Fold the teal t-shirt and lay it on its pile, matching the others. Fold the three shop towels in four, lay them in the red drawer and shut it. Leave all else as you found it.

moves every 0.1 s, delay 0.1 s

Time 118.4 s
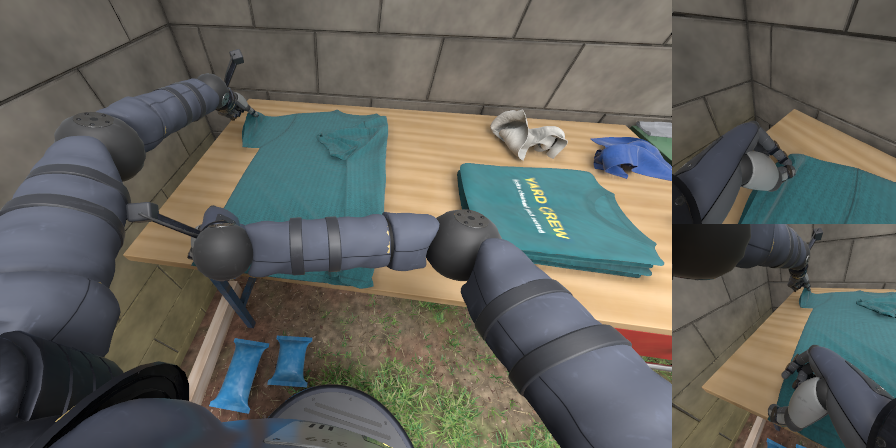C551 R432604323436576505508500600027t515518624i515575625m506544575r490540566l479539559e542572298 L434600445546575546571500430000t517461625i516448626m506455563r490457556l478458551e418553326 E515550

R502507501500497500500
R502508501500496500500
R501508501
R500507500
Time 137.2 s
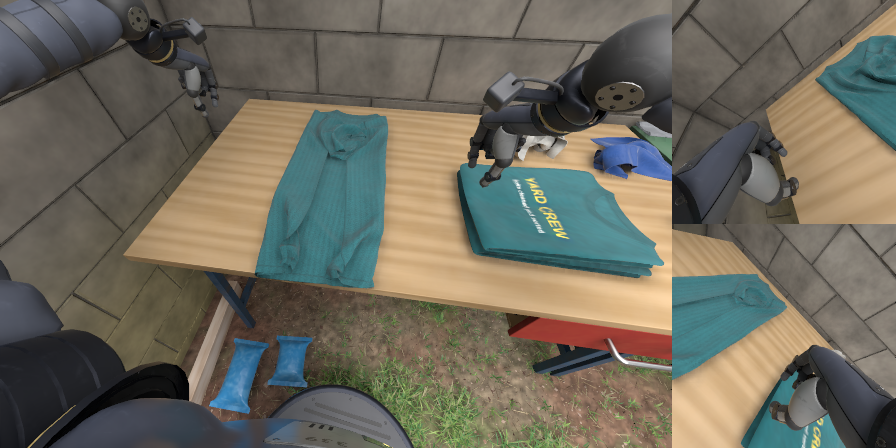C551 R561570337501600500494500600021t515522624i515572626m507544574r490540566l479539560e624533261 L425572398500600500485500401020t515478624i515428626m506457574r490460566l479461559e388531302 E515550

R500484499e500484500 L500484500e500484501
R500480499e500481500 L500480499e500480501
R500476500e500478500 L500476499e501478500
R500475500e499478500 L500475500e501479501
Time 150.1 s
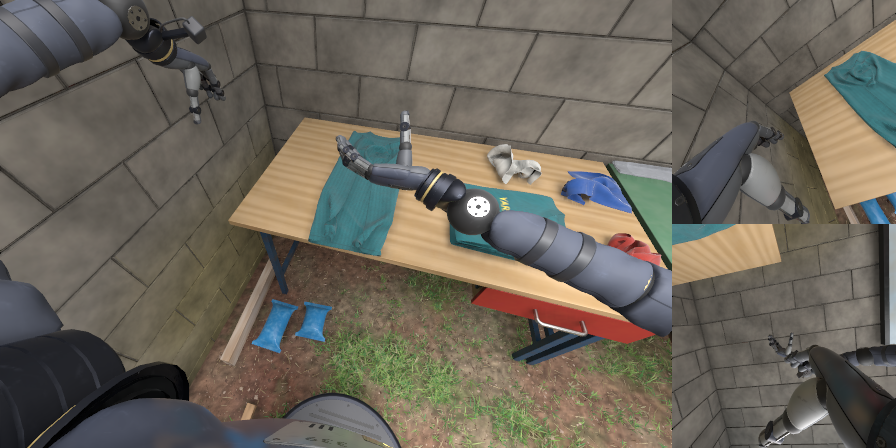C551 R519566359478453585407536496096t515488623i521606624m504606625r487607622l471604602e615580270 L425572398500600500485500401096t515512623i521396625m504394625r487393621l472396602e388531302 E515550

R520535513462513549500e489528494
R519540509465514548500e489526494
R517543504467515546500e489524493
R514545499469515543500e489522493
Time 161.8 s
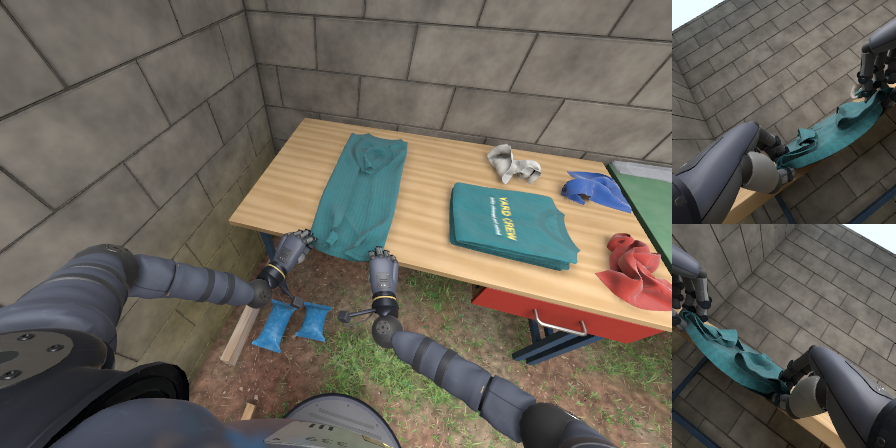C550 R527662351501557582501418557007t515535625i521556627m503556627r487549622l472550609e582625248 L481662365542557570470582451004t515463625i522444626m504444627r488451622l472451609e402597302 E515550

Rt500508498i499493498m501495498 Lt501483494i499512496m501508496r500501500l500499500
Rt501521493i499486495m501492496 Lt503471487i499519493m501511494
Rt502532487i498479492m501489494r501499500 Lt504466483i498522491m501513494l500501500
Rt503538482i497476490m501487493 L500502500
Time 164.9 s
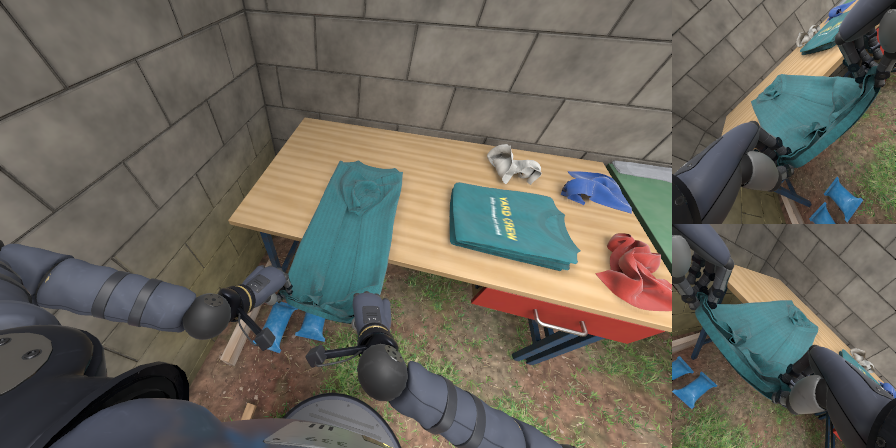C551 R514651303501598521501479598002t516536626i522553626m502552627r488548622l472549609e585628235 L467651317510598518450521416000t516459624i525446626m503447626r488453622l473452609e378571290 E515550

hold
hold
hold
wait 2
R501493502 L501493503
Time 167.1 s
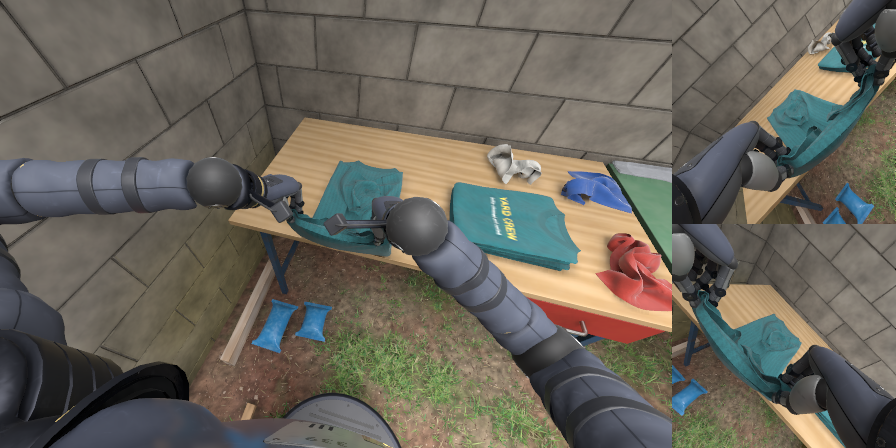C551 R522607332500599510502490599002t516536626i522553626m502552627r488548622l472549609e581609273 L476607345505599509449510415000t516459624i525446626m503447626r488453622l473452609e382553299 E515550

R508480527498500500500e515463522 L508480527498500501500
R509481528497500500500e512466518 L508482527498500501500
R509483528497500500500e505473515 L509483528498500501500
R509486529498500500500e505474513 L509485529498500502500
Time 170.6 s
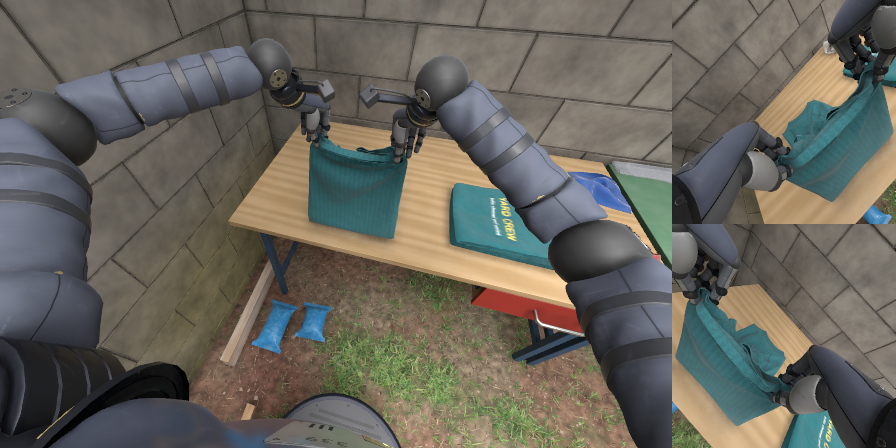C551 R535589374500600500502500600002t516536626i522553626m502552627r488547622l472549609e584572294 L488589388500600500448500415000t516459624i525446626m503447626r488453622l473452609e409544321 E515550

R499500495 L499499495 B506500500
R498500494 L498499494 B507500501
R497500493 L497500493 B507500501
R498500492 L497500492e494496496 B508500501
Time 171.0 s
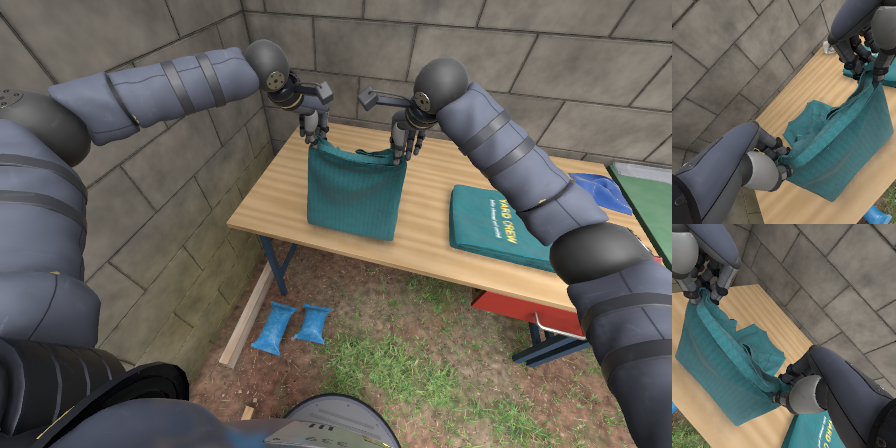C551 R534589372500600500502500600002t516536626i522553626m502552627r488547622l472549609e585572293 L488589385500600500448500414000t516459624i525446626m503447626r488453622l473452609e408543320 E515550

R498500491 L498500491 B509500500
R499500490 L499500490 B510500500
R498500490 L498500490 B510500500
R498500489 L497499489 B511500501
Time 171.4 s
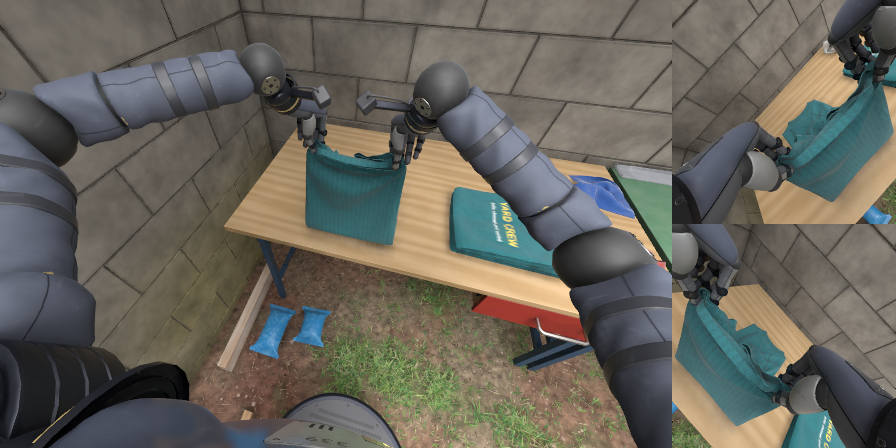C551 R533589368500600500502500600002t516536626i522553626m502552627r488547622l472549609e586574292 L487589381500600500448500414000t516459624i525446626m503447626r488453622l473452609e405542318 E515550

R497499488 L496499488 B512500501
R496499487 L496500487 B514500500
R496500487 L497501487499500500500 B514500500
R497501487 L497500487 B514500500
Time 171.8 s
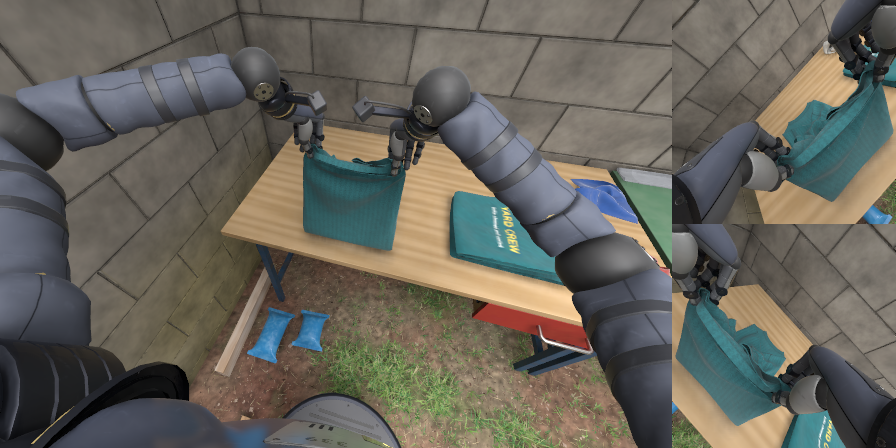C550 R532588362500600500502500600002t516536626i522553626m502552627r488547622l472549609e588575291 L485589376500600500448500415000t516459624i525446626m503447626r488453622l473452609e402543316 E515550

R497500486e505499498 L496500486 B515500500
R496499485e505499498 L496499484 B516500500
R496499485 L496500484 B516500501
R496501484499500500500 L496500485 B516500501
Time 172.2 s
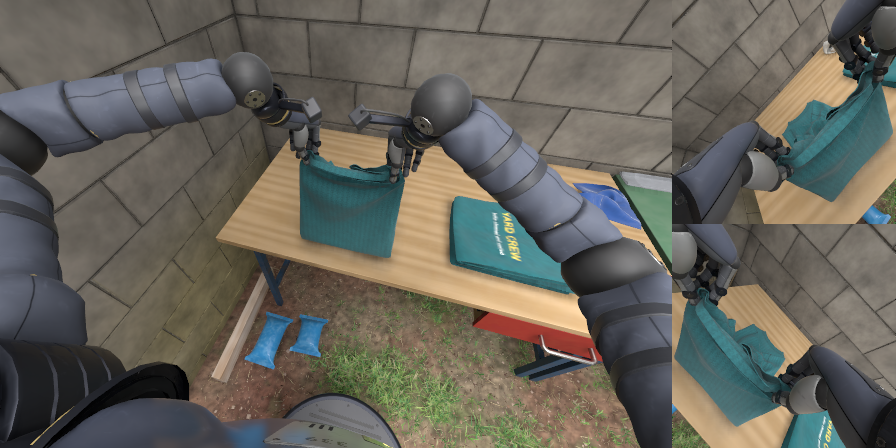C551 R530588356500600500502500600002t516536626i522553626m502552627r488547622l472549609e589576290 L484589369500600500448500414000t516459624i525446626m503447626r488453622l473452609e398543313 E515550

R496500484 L495500485 B516500500
R496500484 L496500484 B516500500
R496500484 L496500483 B517500500
R496500483 L496499483 B517500500
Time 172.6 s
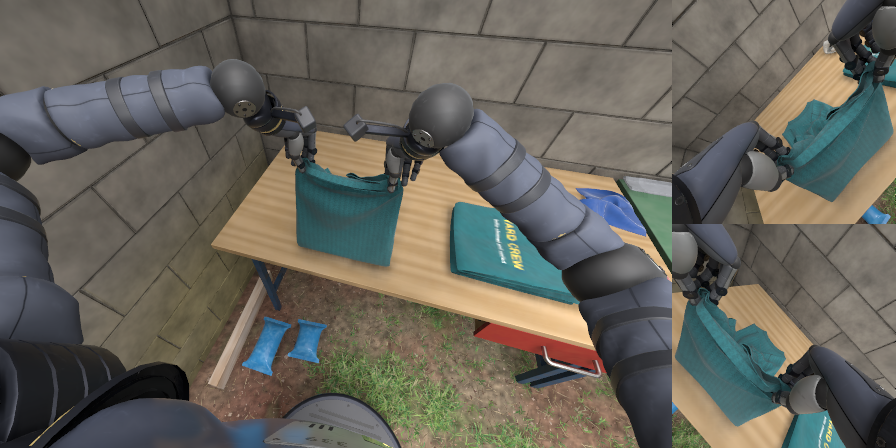C551 R528589349500600500502500600002t516536626i522553626m502552627r488547622l472549609e590577289 L482589363500600500448500414000t516459624i525446626m503447626r488453622l473452609e394543310 E515550

R496500484 L496500484e493496493 B517500500
R496499484 L496500484 B517500500
R495499484 L496499484 B517500500
R495500484 L495500484 B516500500
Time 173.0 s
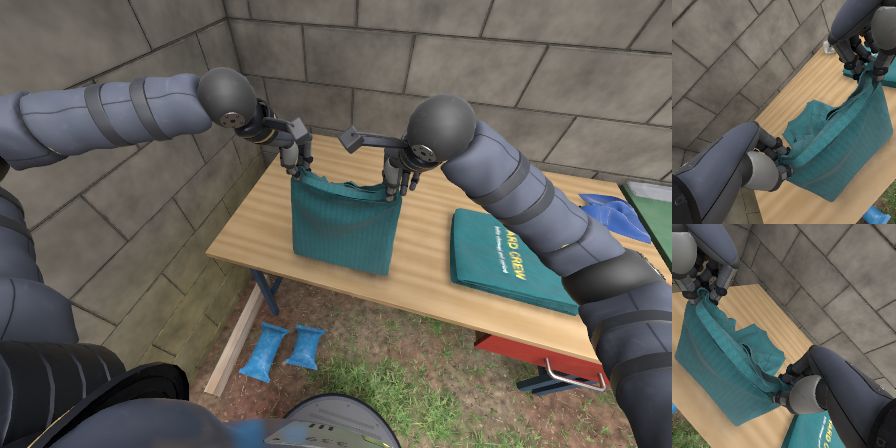C551 R526588342500600500502500600002t516536626i522553626m502552627r488547622l472549609e591579288 L480589355500600500448500414000t516459624i525446626m503447626r488453622l473452609e391543307 E515550

R495500484 L496500484 B516500500
R496500484 L496499485 B516500500
R496500485 L496499485 B516500500
R496500485 L496500485 B515500500
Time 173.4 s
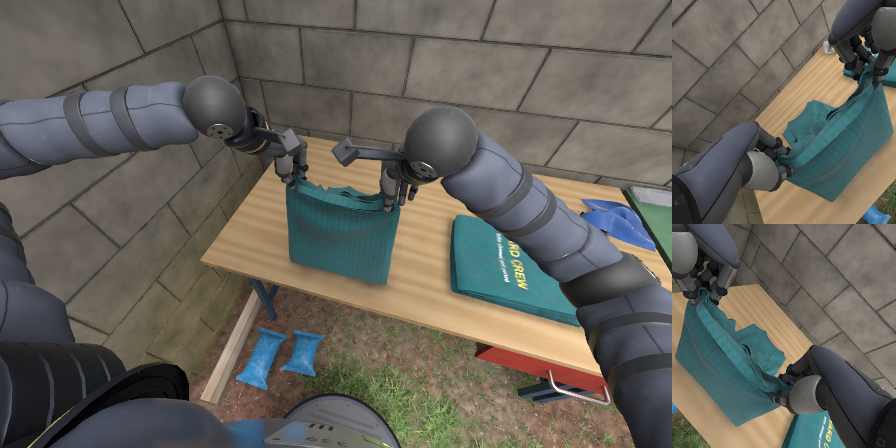C551 R524589335500600500502500600002t516536626i522553626m502552627r488547622l472549609e591580288 L478589349500600500448500414000t516459624i525446626m503447626r488453622l473452609e388543304 E515550

R496499486 L496500486 B515500500
R497499486 L496500486 B514500500
R497500486 L496500487 B514500500
R497500487 L497500487 B513500499
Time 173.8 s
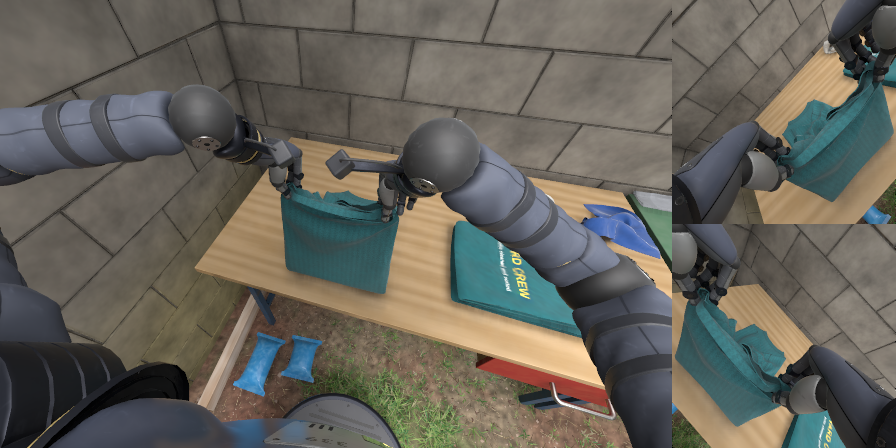C551 R523589329500600500502500600002t516536626i522553626m502552627r488547622l472549609e590581288 L476589342500600500448500414000t516459624i525446626m503447626r488453622l473452609e385544301 E515550

R497500489 L497499488 B512500499
R497500489 L497499489 B511500500
R497500489e500498501 L498500489 B511500500
R497500490e502495501 L498500490 B510500500
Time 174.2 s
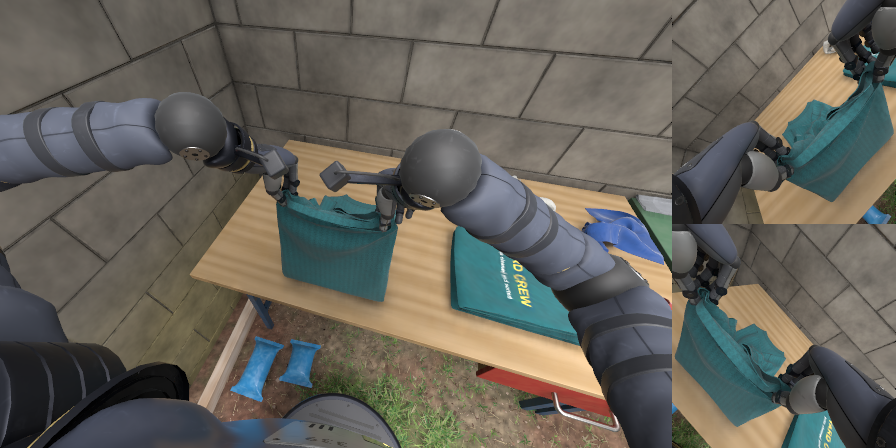C551 R521589324500600500502500600002t516536626i522553626m502552627r488547622l472549609e589582288 L475589337500600500448500414000t516459624i525446626m503447626r488453622l473452609e383544299 E515550

R498499492e502493502 L498500492 B509500500
R499499492e503495501 L498500492 B508500500
R499500493e502495501 L498499493 B507500500
R499500494e502495501 L498499494 B506500500
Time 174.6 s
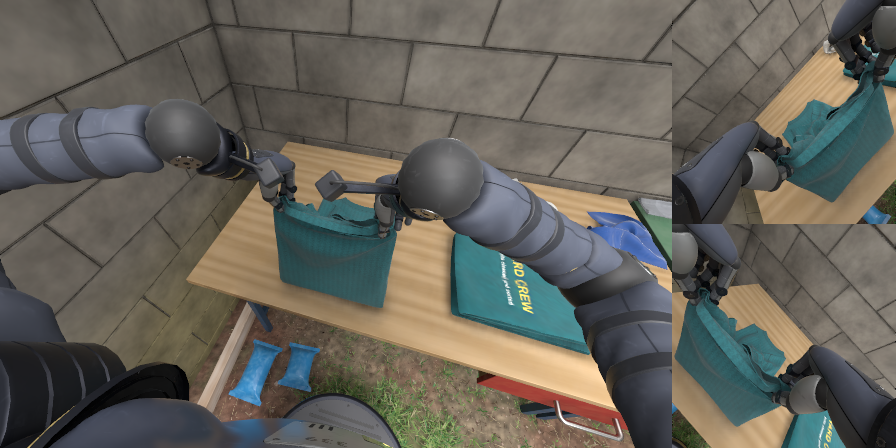C551 R520589320500600500502500600002t516536626i522553626m502552627r488547622l472549609e590580289 L474589334500600500448500414000t516459624i525446626m503447626r488453622l473452609e381545298 E515550

R499499495e501496501 L499500495 B505500500
R499499496e501496501 L499500496 B504500499
R499500497e500496501 L499500497 B503500499
R499500497 L499500497 B502500500
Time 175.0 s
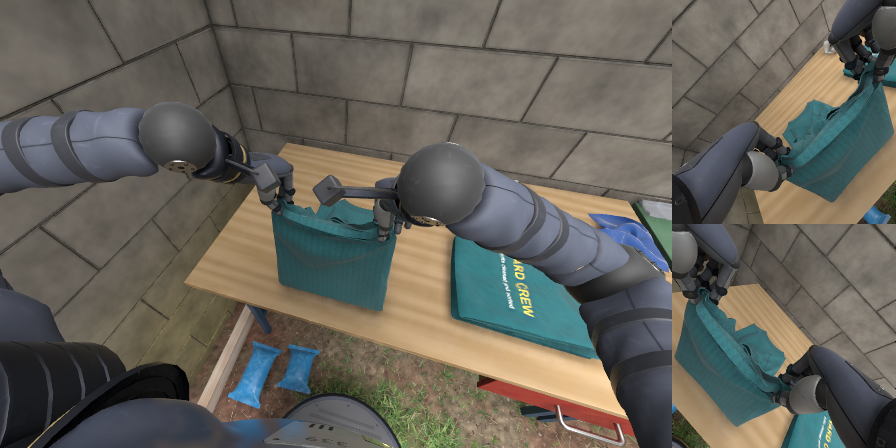C551 R520588318500600500502500600002t516536626i522553626m502552627r488547622l472549609e591578289 L473589332500600500448500414000t516459624i525446626m503447626r488453622l473452609e381545297 E515550

hold
hold
hold
hold
hold
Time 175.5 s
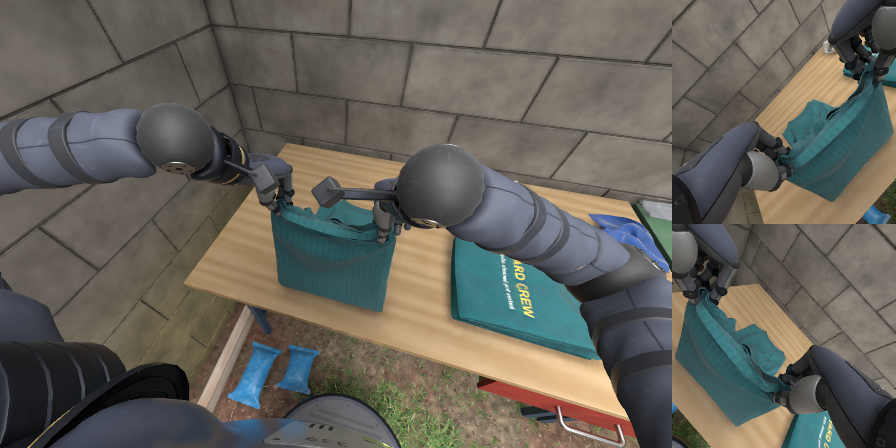C551 R520588318500600500502500600002t516536626i522553626m502552627r488547622l472549609e591577290 L473589331500600500448500414000t516459624i525446626m503447626r488453622l473452609e380545297 E515550

R502505504e506495498 L501505505
R504510509499500500500e512489497 L502510510
R506515515e518487495 L504515515499499501500
R507519520499500500500e517484495 L505519520
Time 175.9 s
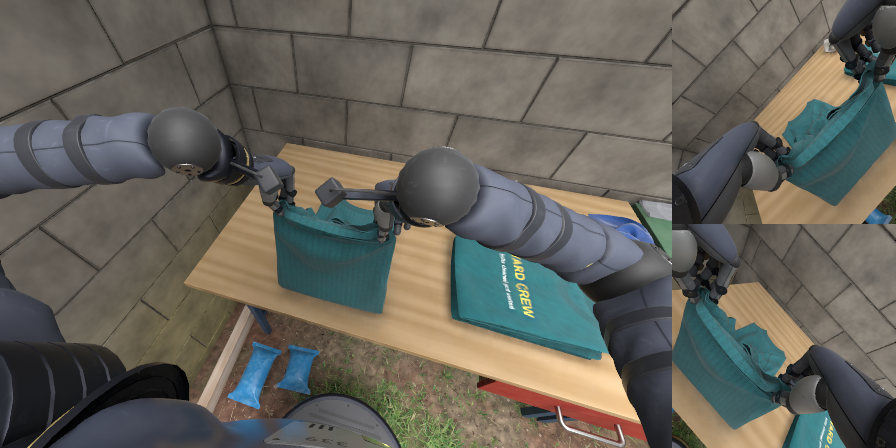C551 R521591321500600499502501600002t516536626i522553626m502552627r488547622l472549609e593575289 L474592334500600500448499414000t516459624i525446626m503447626r488453622l473452609e381545298 E515550

R508521522498501500500e515487495 L505521522499500501500
R508522522e511499494 L504521522499500500500
R508521521e507506494 L504521522499499500500
R508522521499500500500 L505521522499499501500
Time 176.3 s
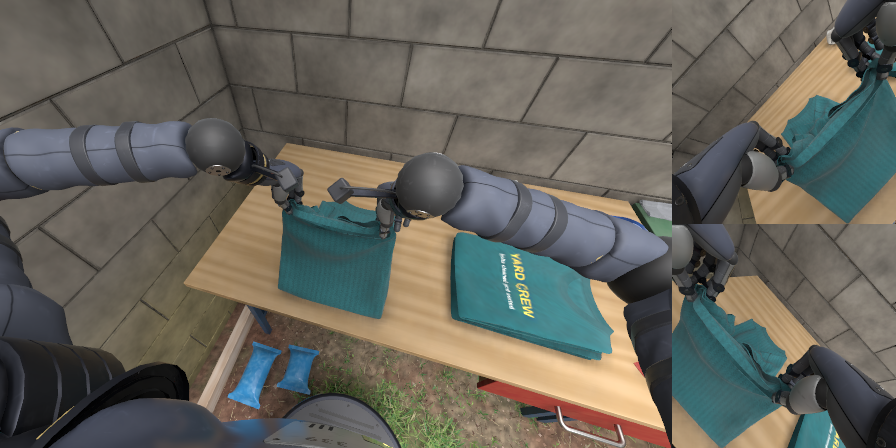C551 R524601330500600497502503600002t516536626i522553626m502552627r488547622l472549609e599571287 L476601344499600497449497414000t516459624i525446627m503447626r488453622l473452609e385547302 E515550

R508522521 L505521522499499501500
R508522522499501501500 L505521522
R508521522498501500500 L505521522499499501500
R507521521 L505521522
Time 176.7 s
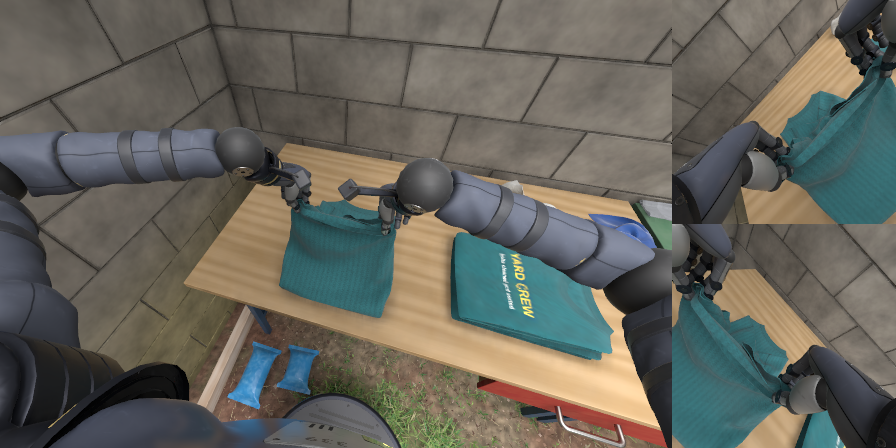C551 R527610339500600495503505600002t516536626i522553626m502552627r488547622l472549609e600575285 L478610354498600495450495413000t516459624i525446627m503447626r488453622l473452609e390550308 E515550

R507522521499500500500 L505521522
R508521522 L505521522499499501500
R508521522498500500500 L505520522
R508522522 L505520522499499501500e517505512
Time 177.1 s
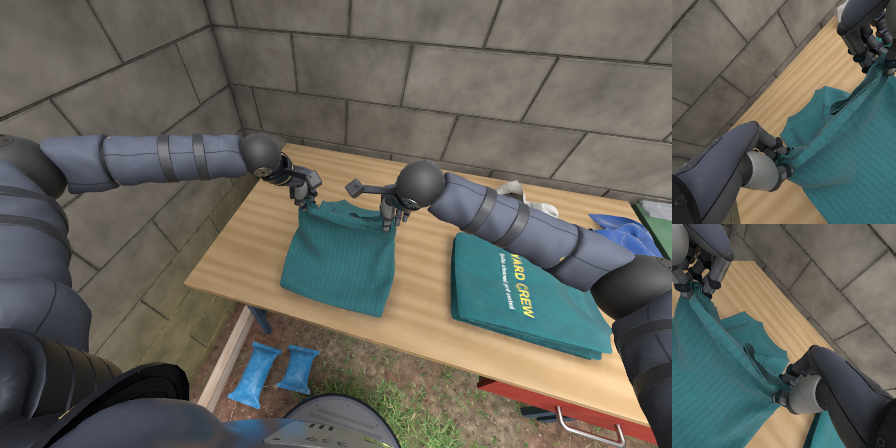C551 R530620349500600493503507600002t516536626i522553626m502552627r488547622l472549609e599578285 L481620363496600493451492413000t516459624i525446627m503447626r488453622l473452609e396554314 E515550

R507522522498500500500 L505521522498499501500e518505512
R507521521498500500500 L506520523498500501500e519506512
R507521521498500500500e490503505 L505521522498500501500
R507522522498500500500e489502505 L505520522
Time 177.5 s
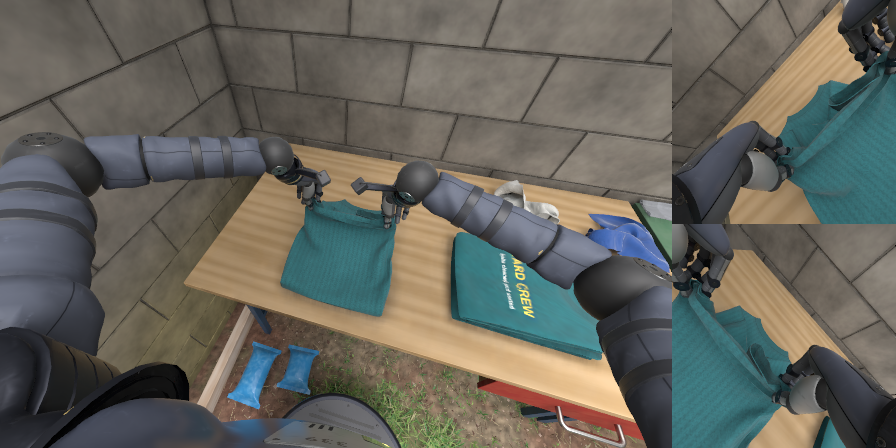C551 R533629359499599489503511599002t516536626i522553626m502552627r488547622l472549609e595581286 L483629373495599490452489413000t516459624i525446627m503447626r488453622l473452609e404556319 E515550

R507521523498500500500 L506520523499499501500
R507522522498500500500 L506520523498499501500
R508521522498500500500 L506520523498500501500
R507520522498500500500 L506519523499500501500
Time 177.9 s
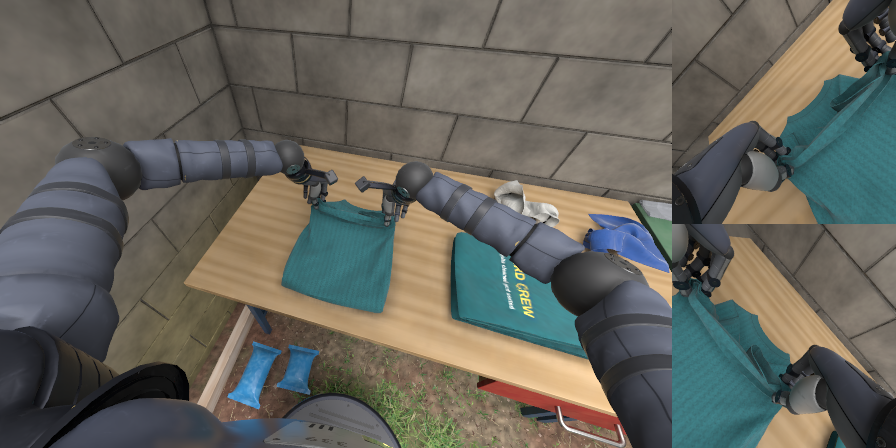C551 R536638368499599486503514599002t516536626i522553626m502552627r488547622l472549609e589582289 L486638383494599487453485413000t516458624i525446627m503447626r488453622l473452609e414561323 E515550

R506519520498500499500 L505518520499500501500
R505516517498500499500 L504515518499499501500
R504512513 L503511514
R503508509 L502507509500500501500
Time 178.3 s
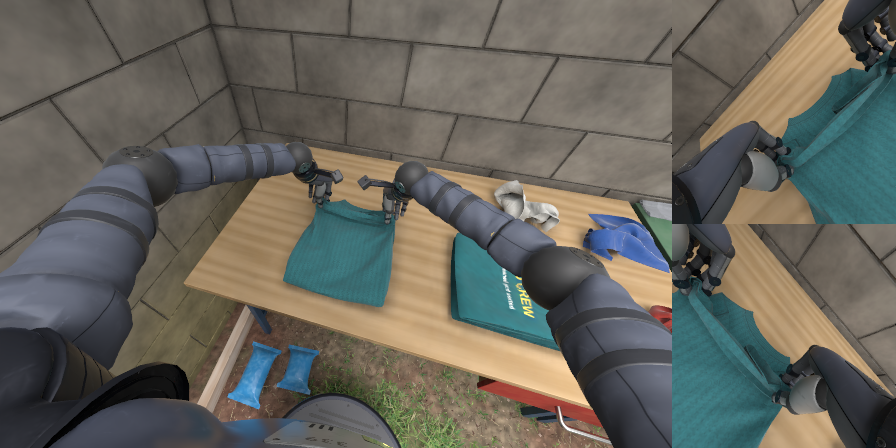C551 R538646377499599483503517598002t516536626i522553626m502552626r488547622l472549609e580583292 L489646391492599485454483413000t516458624i525446627m503447626r488453622l473452609e424566326 E515550

R502504504 L501503504
R501501500500500500500 L500500501
R501501499
hold
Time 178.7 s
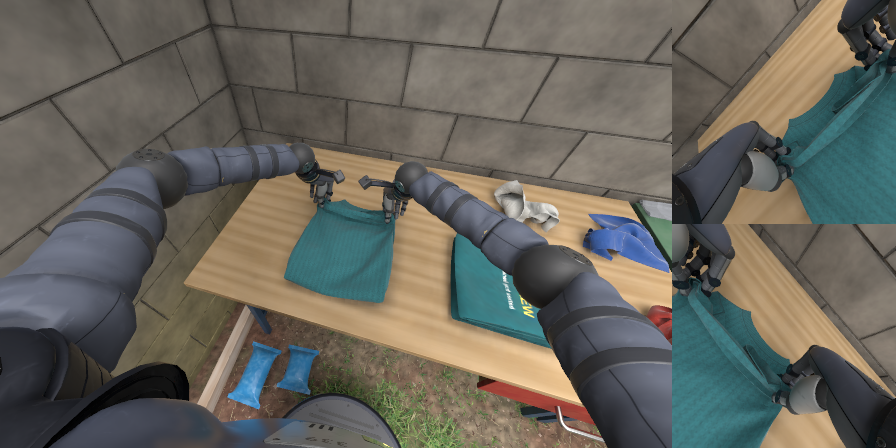C551 R539647379499599483503517598002t516536626i522553626m502552626r488547622l472549609e577584293 L489648393491598485454482413000t516458624i525446627m503447626r488453622l473452609e427568327 E515550

hold
hold
R501503501 L500502502501500499500
R502506503501501500500 L500505504502499499500
R503510504503502500500 L500509505503499499500
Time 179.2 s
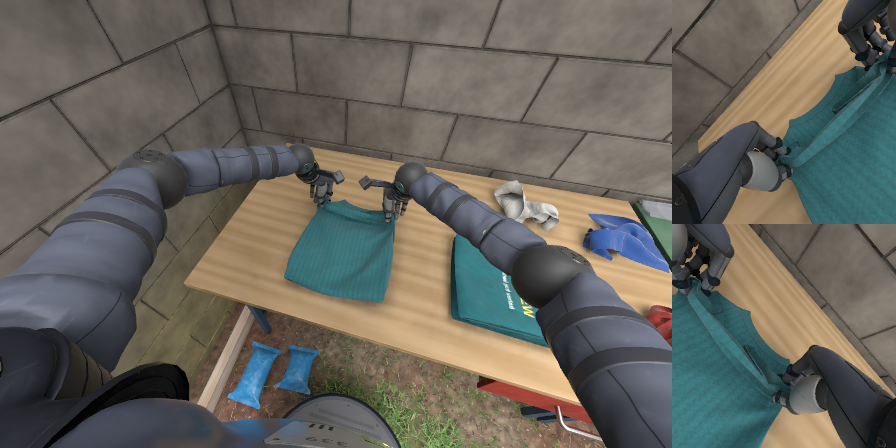C551 R539648379499599483504517599002t516536626i522553626m502552626r488547622l472549609e577584293 L489648393492599486454484413000t516458624i525446627m503447626r488453622l473452609e427568327 E515550

R503513504505502499500 L500513506504499498500
R503514503505502499500 L500514505504499498500
R502514502505502499500 L499513503504499498500
R502513500506502499500 L498512501506499497500
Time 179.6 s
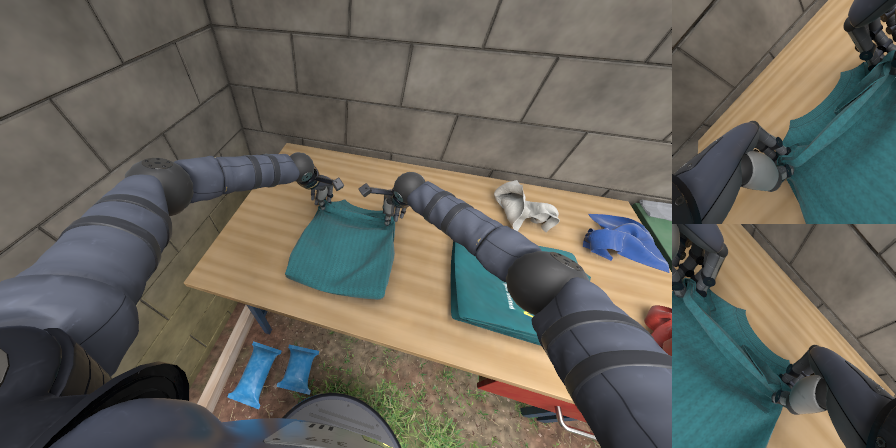C551 R540653381499600490507510599002t516536626i522553626m502552627r488547622l472549609e576587292 L490654396495599491455490411000t516458624i525446627m503447626r488453622l473452609e428572326 E515550

R501512498506502499500 L497511500507499497500e493504497
R502510497505502499500 L498509499505499497500e495503498
R501509498504502500500 L498507499503499498500
hold
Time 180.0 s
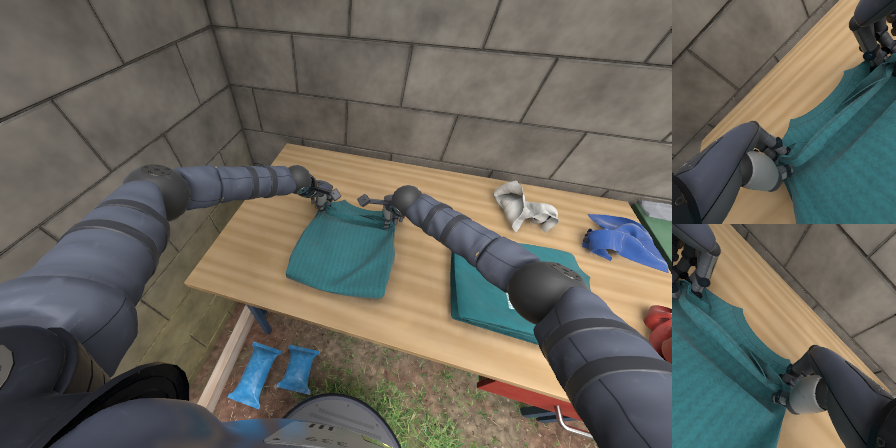C550 R540657382500600499510501600002t516536626i522553627m502552627r488547622l472549609e577590290 L489658396500600499456499410000t516458624i525446627m503447626r488453622l473452609e426574326 E515550

L499504500
hold
hold
R502505500 L499503501
R502505501500500499500t502532486i497483493m502492495r499504501l499504501 L499503503501500500500t502477489i495515493m501506496r499496500l499496501
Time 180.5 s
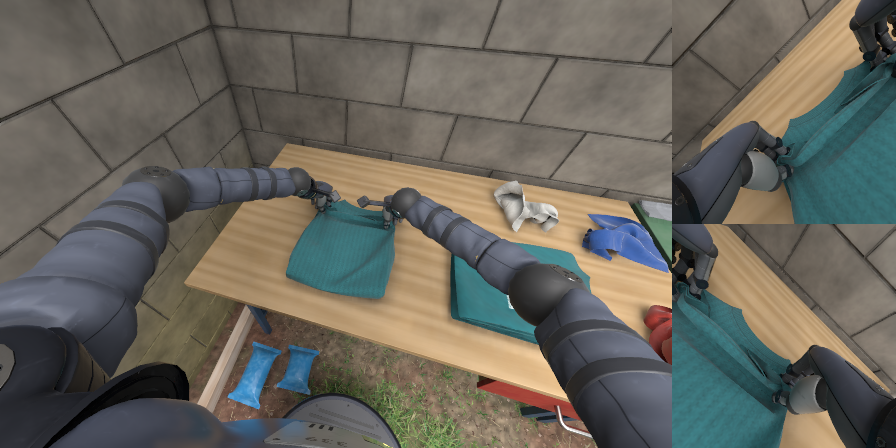C550 R540658382499600500510500599002t516536626i522553627m502552627r488547622l472549609e578591290 L489658396500600500456500410000t516458624i525446627m503447626r488453622l473452609e426575326 E515550

R502505502t500509495i499501499m501508499r499517502l498514502 L500503503t500498498i497499499m501492499r499483502l497485502
R502505503t500486498i501519500m501519498r499528502l500525500 L500503503t499520501i498481500m501481499r499475501l499474501
R502504503500500500500t499477500i503520499m501521499r500519499 L500502503t500526501i498483499r501477499l501477499
R501502503501500500500t498475500i502519498m501516499r501509498l501511499 L501501503t499527501i498483498m500486500r501486499l502486498
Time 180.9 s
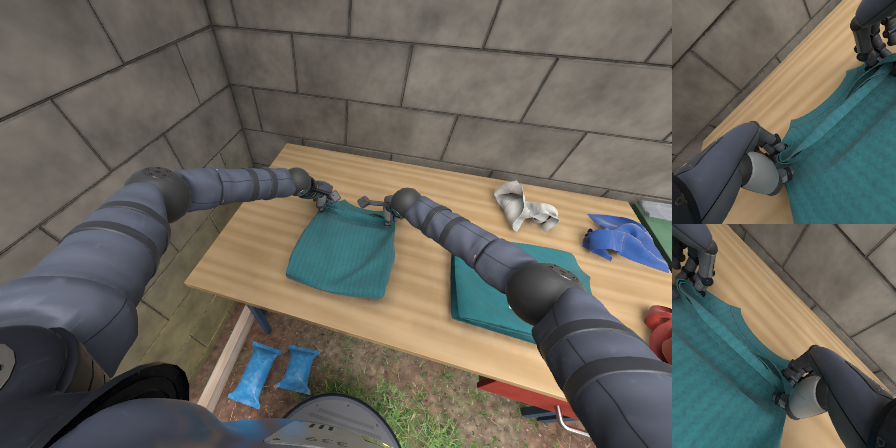C551 R541658383500600501510499599016t517534624i520564627m503566626r486569624l471568611e577591289 L490658397500600501456501410015t516465623i522435627m504434625r486433623l470432611e426575325 E515550

R500501502t498480500i501509499r501506498l501508499 L501501502501500500500t499522500i499492499m500492500r501493499l502493498
R500502501t497485499i500502500m500502500 L501501502t498516499i500497500m500496500
R500502502501500500500t497489499 L501501502
R500501502r500501500 L501501502t498506499
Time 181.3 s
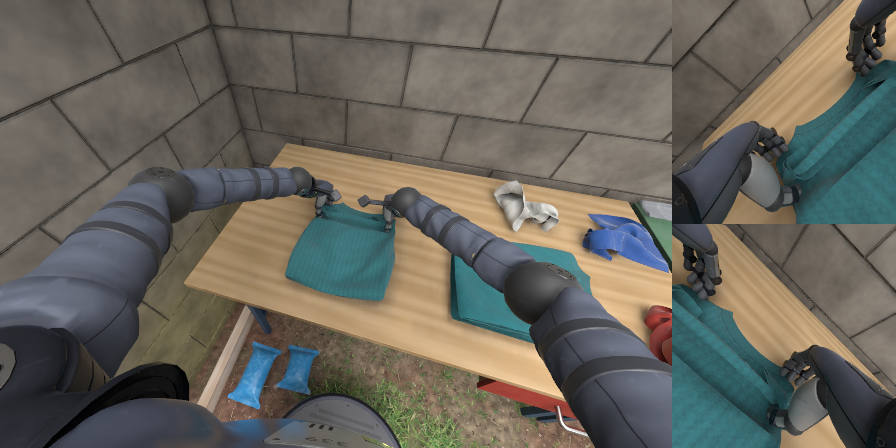C551 R541658384500600502510498599049t516513623i521577626m504577625r488577622l472578609e576591290 L490658398501600502456502410050t516489624i521423625m504424625r488423622l473421609e427575325 E515550

R500501502t497496500 L501501502501500499500t499494501i500503500m500502500r500506500l500506500
R500501502t497499501 L501501502t500480499i499508499m500505499
R500501502t497501501 L501501503t501468495i499514497m500507498
R501501503501500499500t498503501 L502501503t501469493i500514497m500508498r500503500l500502500
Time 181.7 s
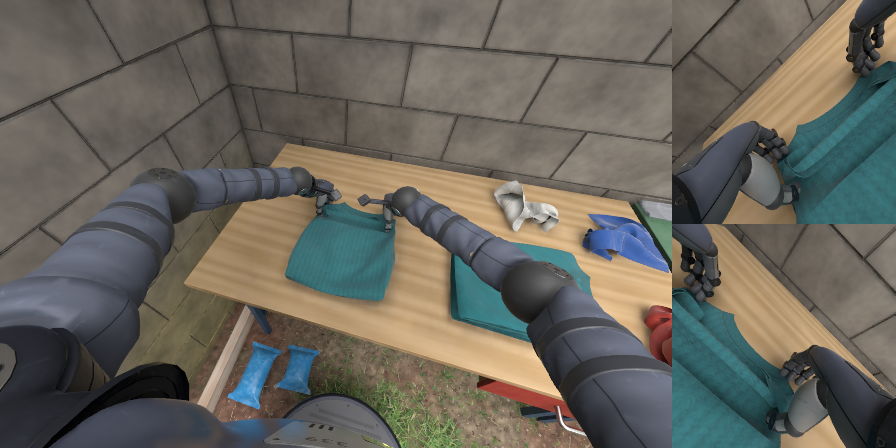C550 R541658385500600502510498599052t515510624i521577626m504577626r488577622l472579609e575591290 L491658399501600502456503410036t516480623i521429625m504427625r488428622l473426609e428576326 E515550

R501502503t498504501 L503501503t498510502i501492501m500495501r500494500l500494500
R500501503501500500500t499505501 L502500503501500500500t498524505
R500501502t499506500 Lt498528505i500488502
Rt500507500 Lt499519501
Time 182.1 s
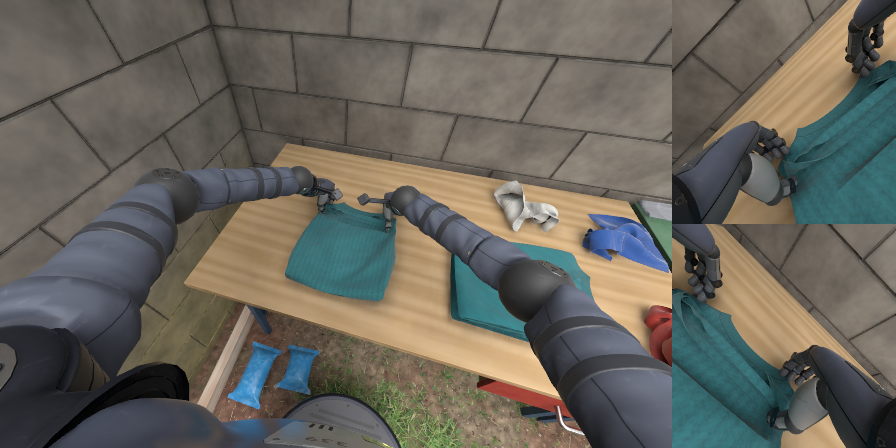C550 R541658386500600503511497599050t514512625i521577626m504577626r488577622l472579609e574590291 L491658401501600503456503410039t515479624i521426625m504425625r488424622l473422609e429576326 E515550

Rt500507500
hold
Rt500506499 Lt499503500
Lt499500500
Lt499498500
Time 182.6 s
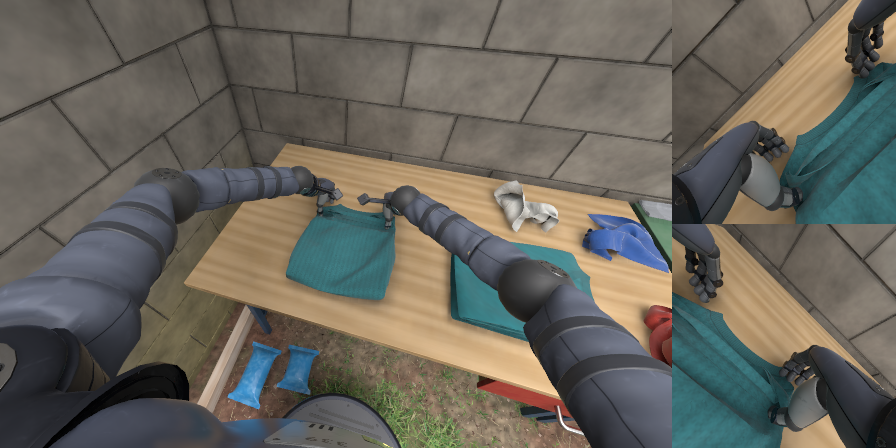C550 R541658386500600503511497599045t514517625i521577626m504577626r488577622l472579609e574590291 L491658401501600503456503410052t515491625i521424626m504424625r488423622l473421609e429576326 E515550

Lt499497500
Rt500502500 L500501501t499496500
Lt499495500
Rt500501500 Lt500494499
Lt500495499
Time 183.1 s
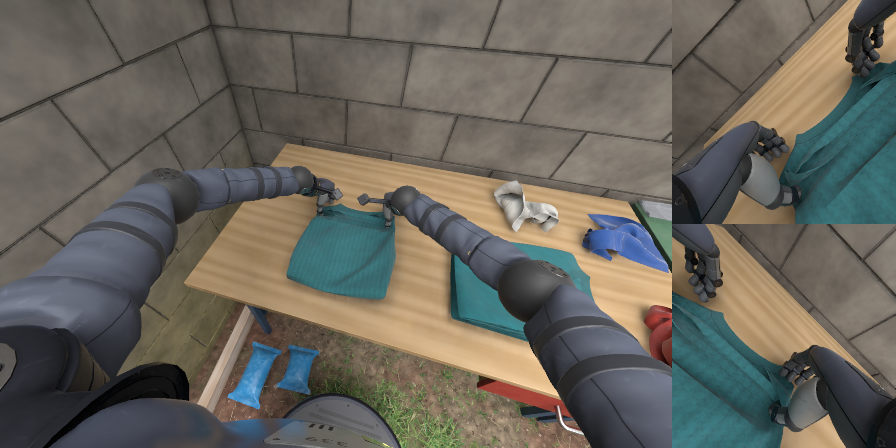C550 R541658386500600503511497599043t515519624i521577626m504577626r488577622l472579609e574590291 L491658401501600503456503410049t515488625i521424626m504424625r488423622l473421609e429576326 E515550

Lt500495499
Rt500501500
hold
Rt500500501
Lt500499501
hold
R500502500499500500500 L500501500499500500500
